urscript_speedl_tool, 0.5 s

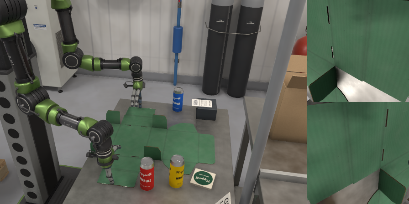R -158 880 927, 16 81 57, 7 -58 81, 126, tips 0 -80 143, 12 74 147, -12 74 147. L -82 881 1406, -2 81 -59, 18 58 79, 126, tips 0 80 143, 12 -74 147, -12 -74 147. Base. Camera 943, 1 52 85, 100 -1 0

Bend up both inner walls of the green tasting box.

speedl(in_tool([-0.009, 0.110, -0.065, -0.28, -0.01, 0.00]), a=5) # right
rq_move(2) # right
set_thumb([0.000, 0.010, 0.004]) # right
set_index([0.000, 0.000, 0.000]) # right
set_middle([0.000, 0.000, 0.000]) # right
speedl(in_tool([-0.008, -0.108, -0.063, 0.27, -0.01, 0.01]), a=5) # left
rq_move(0) # left
set_thumb([0.000, -0.009, 0.005]) # left
set_index([0.000, 0.000, 0.000]) # left
set_middle([0.000, 0.000, 0.000]) # left
set_base([0.000, 0.000, 0.000])
